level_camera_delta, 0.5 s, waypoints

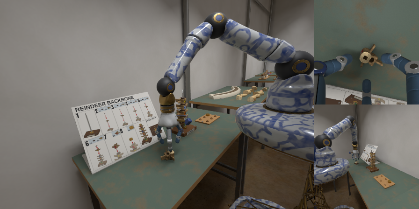R 30 329 560, 1 100 0, -89 1 -45, 60, tips 0 -38 147, 33 19 147, -33 19 147. Base. Camera 1168, -2 26 97, 100 8 0

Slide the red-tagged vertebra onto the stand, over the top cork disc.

R499516501500500500479t500511497i487492496m513492496 B499500500
